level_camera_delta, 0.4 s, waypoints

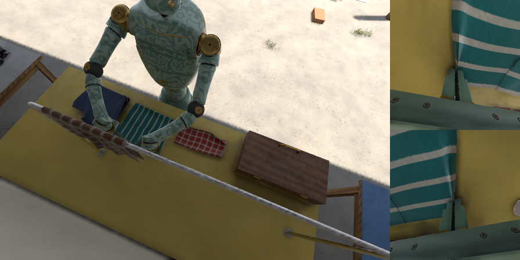R -422 1060 409, 2 100 2, -37 3 -93, 2. L -170 1060 307, 2 100 3, 38 -3 93, 4. Base. Camera 1073, 6 92 40, 100 -6 0

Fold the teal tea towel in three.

R502503504501500500498 L502503504500500500503
